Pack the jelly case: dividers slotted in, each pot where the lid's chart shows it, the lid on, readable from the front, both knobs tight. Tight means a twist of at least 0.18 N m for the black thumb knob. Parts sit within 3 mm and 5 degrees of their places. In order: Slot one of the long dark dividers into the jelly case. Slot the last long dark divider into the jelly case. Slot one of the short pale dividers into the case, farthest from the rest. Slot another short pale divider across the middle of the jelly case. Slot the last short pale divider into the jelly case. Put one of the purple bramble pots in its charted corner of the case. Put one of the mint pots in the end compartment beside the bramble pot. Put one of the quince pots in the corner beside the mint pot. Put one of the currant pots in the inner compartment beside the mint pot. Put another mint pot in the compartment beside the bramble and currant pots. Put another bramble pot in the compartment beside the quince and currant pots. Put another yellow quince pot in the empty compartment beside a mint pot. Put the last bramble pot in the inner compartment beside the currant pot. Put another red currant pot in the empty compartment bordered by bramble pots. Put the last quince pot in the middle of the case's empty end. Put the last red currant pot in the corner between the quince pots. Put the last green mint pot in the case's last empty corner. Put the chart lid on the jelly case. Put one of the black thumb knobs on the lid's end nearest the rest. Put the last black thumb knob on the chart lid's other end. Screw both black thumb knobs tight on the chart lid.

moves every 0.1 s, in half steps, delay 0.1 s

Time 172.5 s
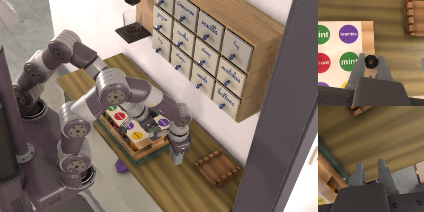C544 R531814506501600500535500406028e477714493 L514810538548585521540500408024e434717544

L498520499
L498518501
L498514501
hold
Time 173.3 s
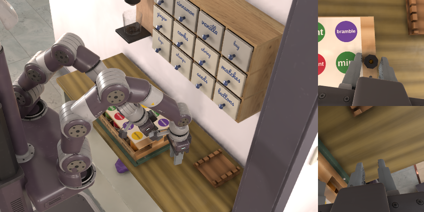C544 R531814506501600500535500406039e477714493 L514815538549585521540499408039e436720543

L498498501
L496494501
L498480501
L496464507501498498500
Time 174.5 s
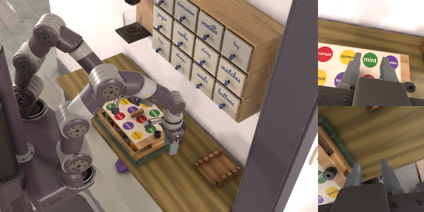C544 R525809518501600500537499407039e472712495 L504798571562568539556497417039e421709555

R454494583500496500500 L461508609504480493500
R457504573500496500500 L459516607501480496500
R468508555502496501500 L460522605498482499500
R480508536 L461528603496482501500
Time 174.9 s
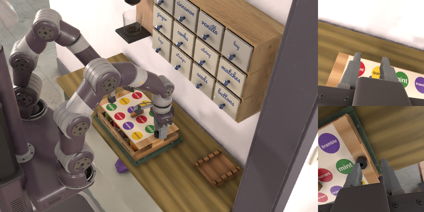C544 R516808534501600499540498408039e469711501 L496800594559565548566495425039e418709562

R489516518 L461536601495482503500
R496524505 L460542597492482506500
R498526499 L461548595490482507500
R498524499500492500500 L461552593488482507500
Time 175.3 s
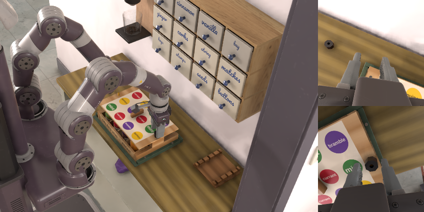C544 R515812538501600500540499408039e469713504 L488809616550570551576493435039e419712570

R498514499500456500500 L460556591485484508500
R498504499500418500500 L461556587483484508500
R498498499500400500500 L466556578483486508500
R498498499500396500500 L470552569483488508500
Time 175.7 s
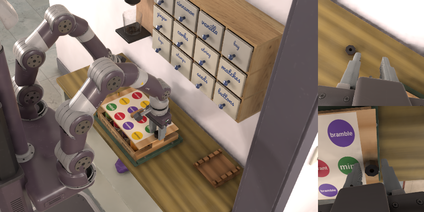C544 R514815538501600500574499433039e471714505 L480821635540578547583491445039e423718583

R499498498500396500500 L474544555486490506500
R499498498500396500500 L480534542490492506500
R498498499500396500500 L487518523495494503500
R500498500500396500500
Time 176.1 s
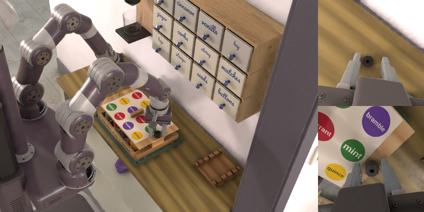C544 R514815538500600500600500505039e471714505 L475830646534584542587490451039e426723594

R499498498500398500500
R499500498501398498500
R499500498501396498500
R498498499500396500500
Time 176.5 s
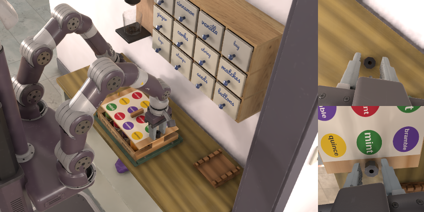C544 R514815538501600500567499574039e471714505 L475830646533585542587490452039e426724595

R500498500500396500500
R500498500500396500500
R499498498500396500500
R499498498500404500500
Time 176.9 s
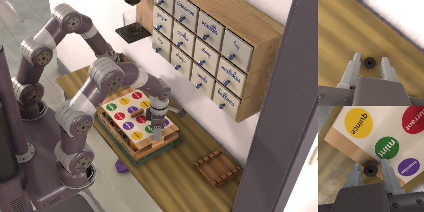C544 R514815538500600500495500600039e471714505 L475830646533585542587490452039e427724595

R499498498500440500500
hold
hold
hold
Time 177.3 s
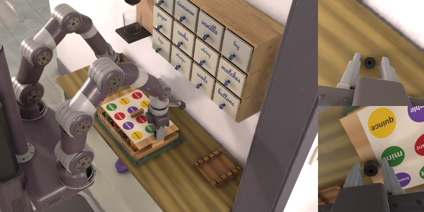C544 R514815538500600499460501592039e471714505 L475830646533584542587490452039e426724595

hold
hold
hold
L501498498
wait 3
L497510495500502500500
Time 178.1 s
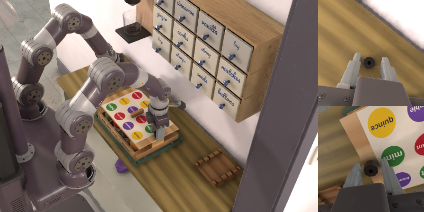C544 R514815538500600499460501592039e471714505 L475830646533584542587490452039e427724595

L498522491
L498528493500502500500
L499526496
L499516498
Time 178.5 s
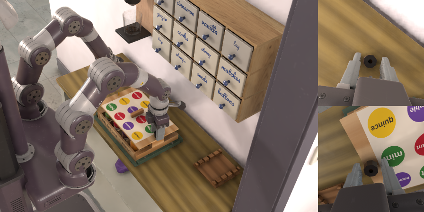C544 R514815538500600499460501592039e471714505 L475836645533585541586490451039e427729595

hold
hold
L498496499500500500461
hold
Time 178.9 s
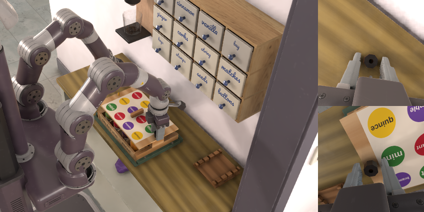C544 R514815538500600499460501592039e471714505 L475836645534585541586490451031e427729595

hold
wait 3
L500498500
L500484500501500496500
L501462498504500495500
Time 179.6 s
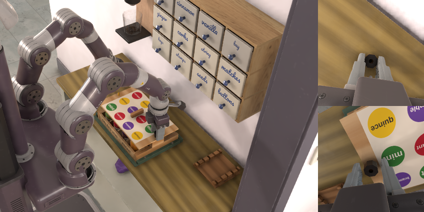C544 R514815538500600499460501592039e471714505 L475835645534584542586489451024e427728595

R498498499 L500432494507500491500
L499410489507500490500
L499402475507502490500
L498410456507504491500
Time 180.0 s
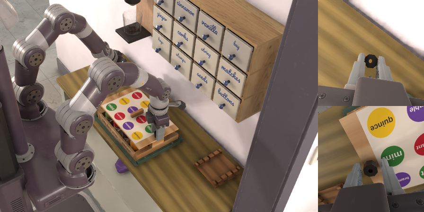C544 R514815538500600499460501592039e471714505 L475820643540580545585486450024e421721589

L495434430503508497500
L493458409501514502500
L492478402500522506500
L494490405499530510500
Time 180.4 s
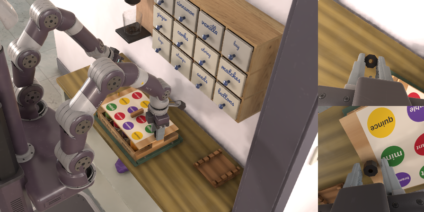C544 R514815538500600499460501592039e471714505 L474807627544578544581487443024e413710578

L493496413499534510500
L495500422499536510500
L495502430501536513500
L495502436501536513500
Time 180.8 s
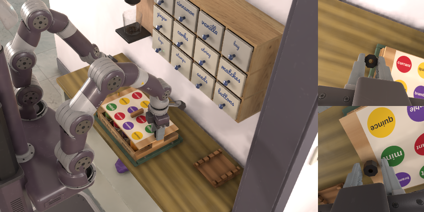C544 R514815538500600499460501592039e471714505 L473807609548581533565493424024e407706570

L495504443501534511500
L495504451504532509500
L496502462502526507500
L497500472501518504500
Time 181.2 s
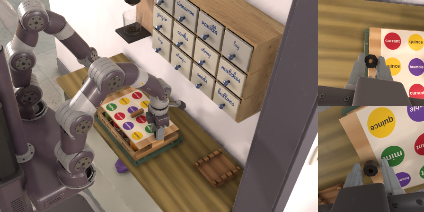C544 R514815538500600499460501592039e471714505 L473808598548584523545499411024e405705568

L498500485
hold
hold
L498498499
hold
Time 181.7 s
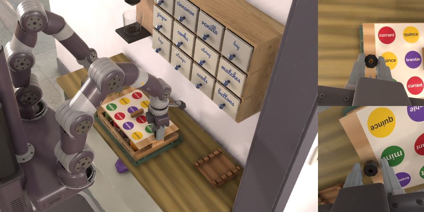C544 R514815538500600499460501592039e471714505 L472808595548585521540499408024e404704567

L497502495499502498500
L496510493494504498500
L493518494494504498500
L495524496496502499500
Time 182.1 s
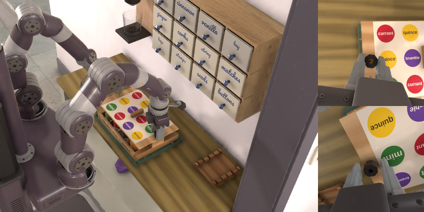C544 R514815538500600499460501592039e471714505 L472810594549585518539497408024e402707566

L496524499
L496518499
L496508499
L496504499
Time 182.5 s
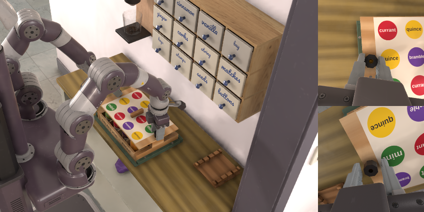C544 R514815538500600500460501592039e471714505 L472814594550585517538496408024e401713566

hold
R498500499500498500500
hold
hold
